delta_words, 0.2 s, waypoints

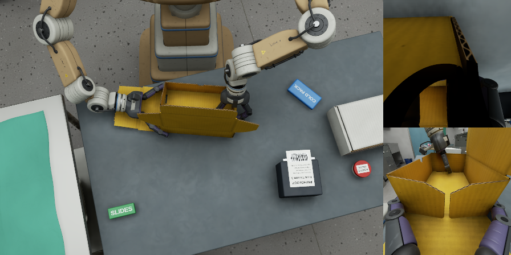R -75 1258 374, 97 23 -7, -7 1 -100, 126, tips 0 -87 138, 0 89 137. L 136 1277 343, -1 91 -41, 100 -1 -6, 4, tips 0 14 129, 0 -7 129. Base. Camera 1280, 0 97 24, 100 0 0

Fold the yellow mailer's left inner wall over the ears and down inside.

R right 1 tipaway 0t500504503i500495503 L left 1 down 1 away 1 tipnear 1 cw 1 tipleft 3 close 4t500489494i500511493 B500500500
